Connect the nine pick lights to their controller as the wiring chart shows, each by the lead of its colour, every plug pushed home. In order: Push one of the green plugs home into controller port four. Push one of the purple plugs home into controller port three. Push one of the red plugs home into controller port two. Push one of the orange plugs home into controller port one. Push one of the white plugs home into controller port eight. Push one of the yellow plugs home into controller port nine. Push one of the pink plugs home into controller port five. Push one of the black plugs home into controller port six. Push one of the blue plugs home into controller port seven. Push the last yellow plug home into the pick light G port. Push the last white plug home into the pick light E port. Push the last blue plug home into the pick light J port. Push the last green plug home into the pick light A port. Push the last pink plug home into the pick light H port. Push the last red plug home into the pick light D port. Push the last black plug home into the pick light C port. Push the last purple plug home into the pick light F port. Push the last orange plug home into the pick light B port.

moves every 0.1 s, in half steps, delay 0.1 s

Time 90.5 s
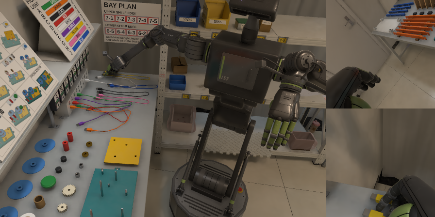C537 R418721633442581506511500599005t516533625i516562626m506543574r490541566l479539560e504638602 L589632398500600500543500590096t515512623i521394624m504394625r487393622l472396602e672613414

Rt499505500i500496500
Rt500508497i501491497r500500499
Rt501517493i503482492m500500497r500500497l500500498
R505484498t502526488i505473487
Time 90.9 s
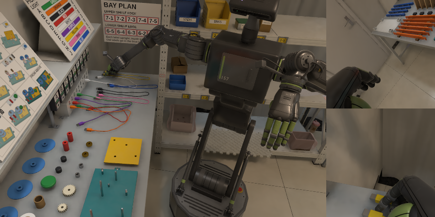C537 R418721633442581506511500599002t516535625i516560626m506543574r490541566l479539560e505638602 L589632398500600500543500590096t515512623i521394624m504394625r487393622l472396602e672612414

R511454494499498497500m500500497r500500497l501500497
R506432474500496500500t502521491i504479491m500500497r500500497e521452517
R492426450500496500500t502520492i504480492m500500497r500500497l501501497e512458509
R475446426500496500500t502523491i504478490m500500497r500500497e490474494
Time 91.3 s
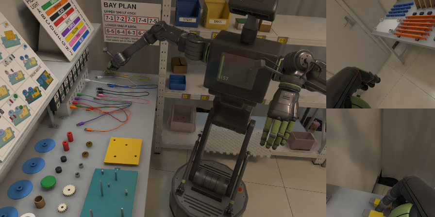C537 R419713630442582505510500600000t515535624i516558625m506544570r490540562l479539556e507632605 L589631398500600500543500590096t515512623i521394624m504394625r487393622l472396602e672612414

R463476413500494500500t503525489i503475488m500500497r500500497l500500498e465498480
R453506417t505524490m500500497l500500498e450514468
R449526433498496499500t506516494i501483493m500500497r499501497l500500498
R451528459t505511497i501489496m500500497l500501498
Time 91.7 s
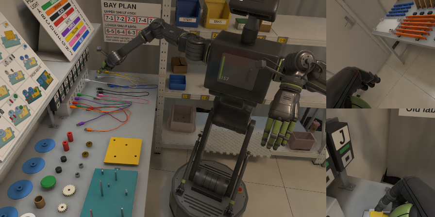C537 R412707613442582503506501600000t513536624i516558625m507544566r491540559l479540553e501630601 L589632398500600500543500590096t515512623i521394624m504394625r487393622l472396602e672613414

R459518484500498500500m500501498
R474508496500498500500t502515495i502485495r500501499l500501499
Rt502519493i503483493m500501499r500502499
Rt501514495i502487495l500501499
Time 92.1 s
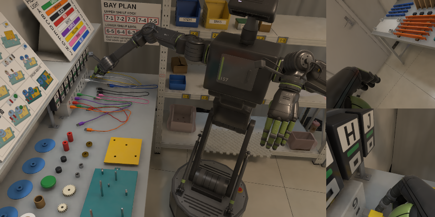C537 R402712608443582502504501600002t517535624i516559625m507544563r490541557l479541551e492633593 L589632398500600500543500590096t515512623i521394624m504394625r487393622l472396602e672613414

Rt501512496i502489496
hold
hold
R498500499510498497500i502488496
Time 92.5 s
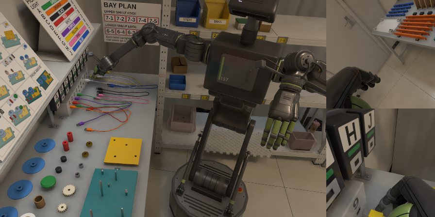C537 R402712608443582501504501600002t516535624i516559625m507545563r490543556l478542551e492633593 L589632398500600500543500590096t515512623i521394624m504394625r487393622l472396602e672613414

R494500498515496495500
R493498497510498497500
R496498499
R498498499
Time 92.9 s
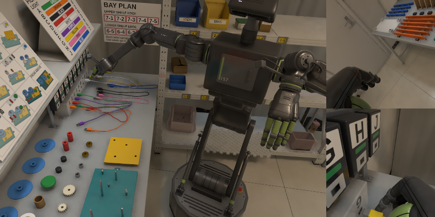C537 R401713608445583506502494600002t516535624i516559625m507545562r490543556l478542551e489632590 L589632398500600500543500590096t515512623i521394624m504394625r487393622l472396602e672613414

hold
hold
hold
R501496498499500497500
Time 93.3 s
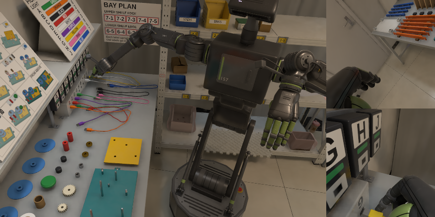C537 R400713608444583506503494600002t516535624i516559625m507545562r490543556l478542551e488633590 L589632398500600500543500590096t515512623i521394624m504394625r487393622l472396602e672613414

R498496499
R496496500498502499500
R494496500
R490496498
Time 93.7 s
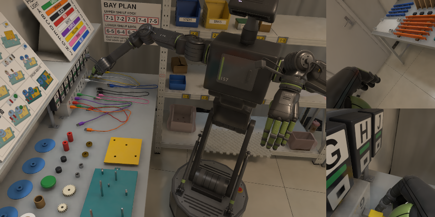C537 R400713608446584506504495600002t516535624i516559625m507545562r490543556l478542551e488633589 L589632398500600500543500590096t515512623i521394624m504394625r487393622l472396602e672613414

R488496497
Rt502514496i502485495
Rt503517494i503482493
Rt503519493i504480492
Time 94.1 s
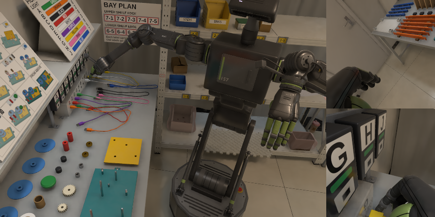C537 R398713607446584506504495600002t515535624i516559626m507545562r490543556l478542551e486633587 L589632398500600500543500590096t515512623i521394624m504394625r487393622l472396602e672613414

Rt503522491i504478490
Rt504524490i504475488
Rt503524490i501473487
Rt503526489i502472486
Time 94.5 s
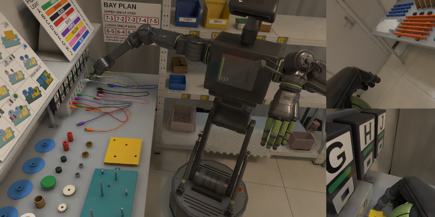C537 R398713608446584506504495600001t516536624i517559625m507545562r490543556l478542551e486633587 L589631398500600500543500590096t515512623i521394624m504394625r487393622l472396602e672613414

R493498495t505530486i505469484
R488500493t504526489i504473487
Rt503511496i502488496
R495498496t501499500i501501500
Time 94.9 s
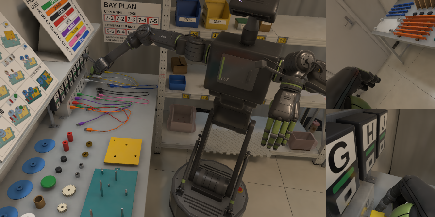C537 R397713608446584506504495600000t514537624i516559625m507545562r490543556l478542551e485633586 L589632398499600500543500590096t515512623i521394624m504394625r487393622l472396602e672613414

R499498497t502497500i501502500
R504500501t502497500i501502499
R516500502500506500500t501498500i500501500
R528500500500512500500
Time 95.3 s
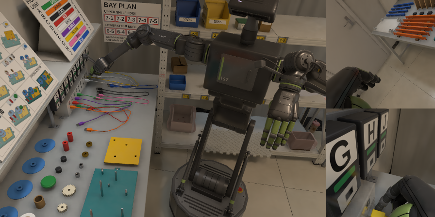C537 R397713608446584506504495600005t515533624i517562625m507545562r490543556l478542551e486633586 L589632398500600500543500590096t515512623i521394624m504394625r487393622l472396602e672613414

R524500499500510500500t500499500m500499502r500499502l500499501
Rt500498501i499499500m500499506r500498504l500498503
R504498501r500499503l501498506
Ri499500500m500500504r500499506
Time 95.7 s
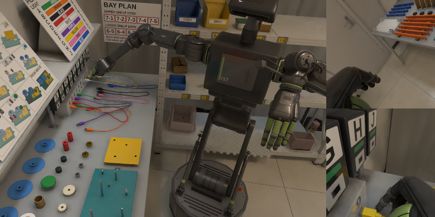C537 R401714608446584509510495599006t515532624i516563626m507544566r490541559l478540553e486632587 L589632398500600500543500590096t515512623i521394624m504394625r487393622l472396602e672613414

Rm500500502
Rm500500502r500499505l500500502
Rm500500502r500500502l500500502
Rm500500502r500500502
R504496501m500500502l500500502
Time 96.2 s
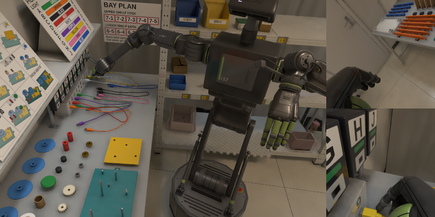C537 R401714608446584509510495599007t515531625i515563626m507544570r490540565l478539558e486632587 L589632398500600500543500590096t515512623i521394624m504394625r487393622l472396602e672613414

Rm499500502
Rm499500502
Rm500500502
R503498499m500500502l501500500
R503498497
R503498497t500506500i501494500
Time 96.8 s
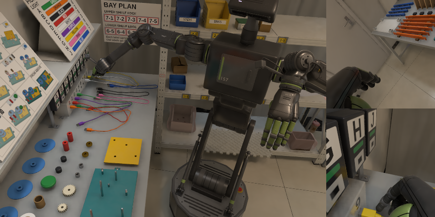C537 R401714608446584509510495599007t515531625i515563626m506543574r490540566l478539560e487632588 L589632398500600500543500590096t515512623i521394624m504394625r487393622l472396602e672613414

hold
Rt500506500i501493500
Rt500504498i500494498
Rt502516494i503482493m500500498r500500498l500500498
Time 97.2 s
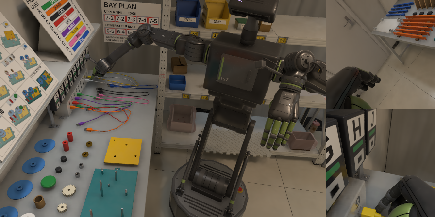C537 R401714608446584509510495599001t515535625i516559627m506543574r490540566l479539560e487632588 L589632398500600500543500590096t515512623i521394624m504394625r487393622l472396602e672613414

Rt503528487i505472486m500500497r500500497
R497496497t504529486i505472485m500500497r500500497l501500497
R487496490t505530485i506470483m500500497r500500497e480496479
R477496482t505529486m500500497r500500497l501500498e473488466
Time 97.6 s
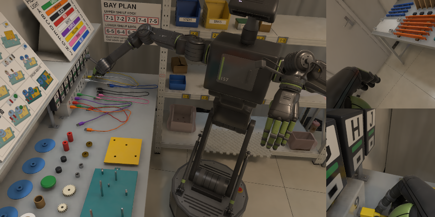C537 R402714608447584509510495599000t514539623i517555625m506544572r490540563l479539557e487632588 L589632398500600500543500590096t515512623i521394624m504394625r487393622l472396602e672613414

R470496478i506469483m500500497r500500497l500500498e472494463
R468496477499498502500m500500497r500500497l500500498e476498467
hold
Rt507528486i507467482m500500497r500501497l500501498
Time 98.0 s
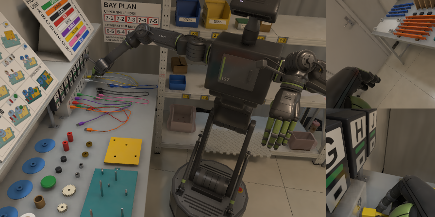C537 R401713608447584511512494599000t512541622i516557626m506544568r490540560l479539555e483631583 L590631398499600500544500590096t515512623i521394624m504394625r487393622l472396602e671613414

hold
Ri507466482m500500497l500501498
R471502480
R471502476m500501498r499501499l500501499
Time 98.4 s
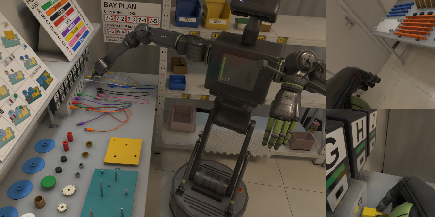C537 R401713607448584512513494599000t512543622i516558626m506544565r490541557l479541552e482631582 L590631398499600500543500590096t515512623i521394624m504394625r487393622l472396602e671613414

R470504473
R473504475e485498479
R472502474r500502499e485496477
hold
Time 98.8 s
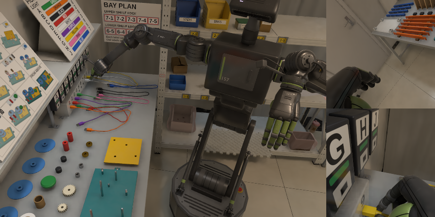C537 R400714606448584512513494599000t513543622i515559626m506545563r490542556l478542551e481630580 L590631398499600500543500590096t515512623i521394624m504394625r487393622l472396602e671613414

hold
hold
hold
hold
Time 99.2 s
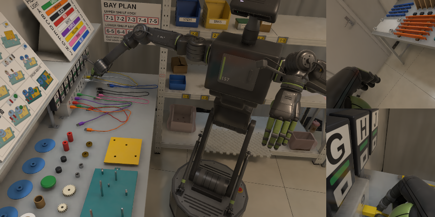C537 R400714606448584512513494599000t513544622i515559626m506545563r490543556l478542551e480630580 L590631398499600500543500590096t515512623i521394624m504394625r487393622l472396602e671613414

hold
hold
hold
hold
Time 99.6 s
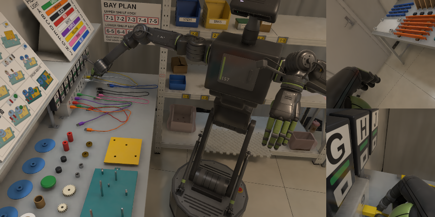C537 R400714606448584512513494599000t513544622i515559626m506545563r490543556l478542551e480630580 L590631398499600500543500590096t515512623i521394624m504394625r487393622l472396602e671613414

hold
hold
hold
hold
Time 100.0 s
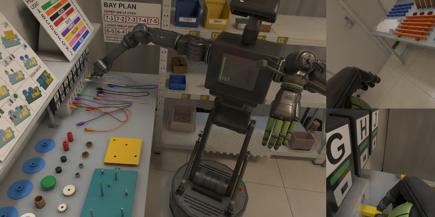C537 R400714606448584512513494599000t513544622i515559626m506545563r490543556l478542551e480630580 L590631398499600500543500590096t515512623i521394624m504394625r487393622l472396602e671613414

hold
hold
R484500487t506525488
R494498498t504515493i505474488m500500502r500499502l500500501e506486513
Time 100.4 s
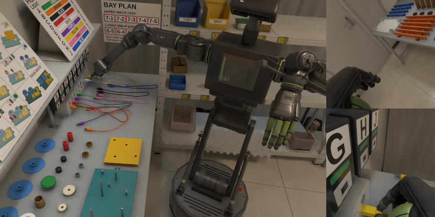C537 R400714606448584512513494599000t513544622i515559626m506545563r490543556l478542551e480630580 L590631398499600500543500590096t515512623i521394624m504394625r487393622l472396602e671613414

R497498501t502498499i501493496m500499505r500498507l500499503e503486508
R500498500t502487501i500505499m500499506r500499506l501498505e502492505
R503494497t501487502i499507500r500499504l500499504e503494508
R510488497t501487502i499508500m500500502r500500502e509492510
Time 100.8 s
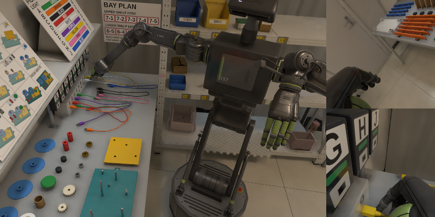C537 R400714606447584510510495599002t515535623i516561625m506544569r490542562l479540555e482628581 L589632398500600500543500590096t515512623i521394624m504394625r487393622l472396602e672613414

R518476498t500495501i499505500m500500502r500500502l500500502e517484522 Le500500500
R524464499t500499500i500501500m500500502r500500502
R531458493t500502500m500500502r500500502l501500502
R535462482497500501500i500498500m500500502
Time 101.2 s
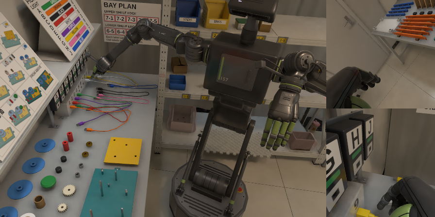C537 R404708606446584510510495599013t515527624i515566625m506544571r490541564l478540558e485625586 L589632398500600501543500590096t515512623i521394624m504394625r487393622l472396602e672613414

R538478457m500500502r500499501l500500501
R541492432497500501500m500500502l500499501
R542500420e505500504
R543502418497500501500
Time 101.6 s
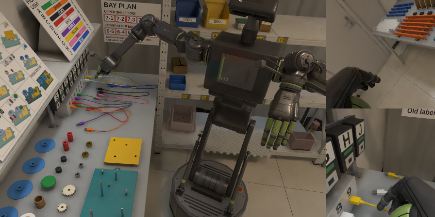C537 R412705595446584508510497599010t515529624i515565625m507544574r490540566l478539559e490621591 L589632398500600500543500590096t515512623i521394624m504394625r487393622l472396602e672613414

R545504419
R544506421497500501500
R539516427
R534526440
